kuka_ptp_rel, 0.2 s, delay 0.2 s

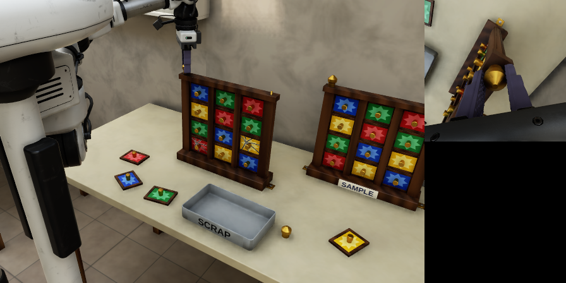R joints -51 107 84 73 -105 -101 20, 818 126 333, 0 0 -100, 71 71 0, 26. Torso joints 650. Base. Camera -96 -553 697, 74 46 -49, 54 -84 2

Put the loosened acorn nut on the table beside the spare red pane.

PTP_REL {A1 -0.08, A2 1.36, A3 1.77, A4 -0.03, A5 -1.79, A6 1.27, A7 -23.27}
GRIP(0.0)
